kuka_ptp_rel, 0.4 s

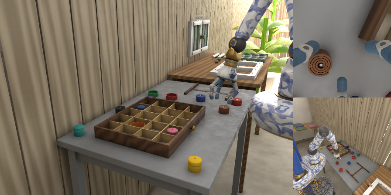R joints 81 30 41 141 -5 14 -19, 331 -151 84, 24 20 -95, 92 -37 15, 75, tips 0 -46 147, 40 23 146, -39 22 147. Torso joints 569. Base. Camera 402 977 458, 22 -92 -32, -97 -23 -2

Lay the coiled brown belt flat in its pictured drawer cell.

PTP_REL {A1 1.13, A2 2.99, A3 -2.31, A4 -1.09, A5 -2.15, A6 -0.49, A7 -2.61}
GRIP(75.6)
